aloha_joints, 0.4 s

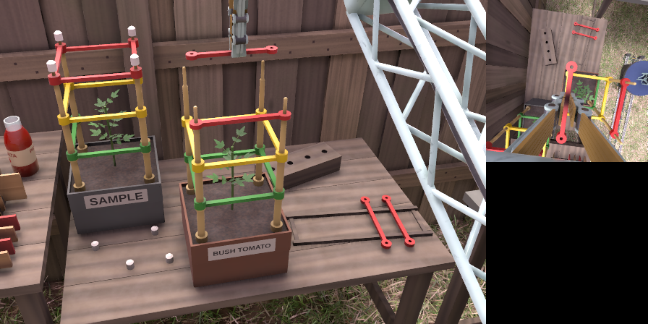R joints 53 54 42 0 84 96, 649 -816 553, 0 0 -100, -52 85 0, 10. Torso joints 166. Base. Camera 289 210 1000, 26 -77 -58, -95 -33 1
[0.922, 0.945, 0.736, 0.002, 1.463, 1.670, 0.06, 0.166, 0.000, 0.000, 0.000]

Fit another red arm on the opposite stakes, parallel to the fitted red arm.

[0.903, 0.945, 0.763, -0.001, 1.428, 1.689, 0.00, 0.166, 0.000, 0.000, 0.000]
